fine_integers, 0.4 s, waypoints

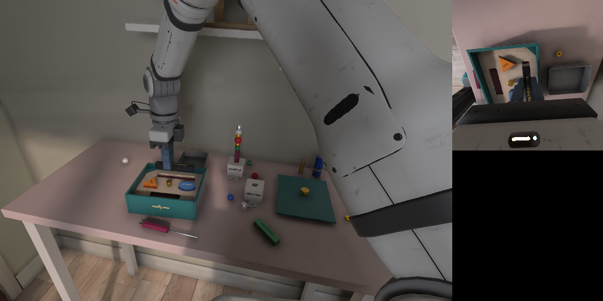R 541 361 86, 0 1 -100, 100 -4 0, 15. Base. Camera -28 170 468, 86 5 -50, 8 -100 4
54062,36146,8649,-22604,-21769,-100,1479,0,0,0

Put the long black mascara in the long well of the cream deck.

53971,35925,5857,-22558,-21813,-80,1290,5,0,0
